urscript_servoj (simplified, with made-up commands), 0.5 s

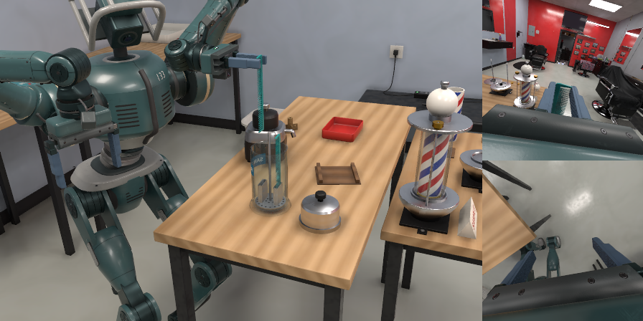R joints -19 129 35 106 -53 89 -146, 390 -310 230, 0 0 -100, 0 -100 0, 110. L joints 151 14 -117 121 -122 99 -61, 467 99 377, 93 37 -1, 37 -93 0, 28. Torso joints 311. Base. Camera 1222 -668 644, -66 61 -43, 69 72 -4
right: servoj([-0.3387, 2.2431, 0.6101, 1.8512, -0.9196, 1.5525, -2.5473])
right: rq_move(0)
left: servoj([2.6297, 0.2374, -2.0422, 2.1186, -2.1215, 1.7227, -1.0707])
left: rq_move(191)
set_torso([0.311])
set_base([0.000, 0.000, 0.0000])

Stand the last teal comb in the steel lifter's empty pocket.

left: servoj([2.4646, 0.1272, -2.1434, 2.2125, -2.2142, 1.8261, -0.8092])
left: rq_move(255)
set_base([0.000, 0.000, 0.0001])
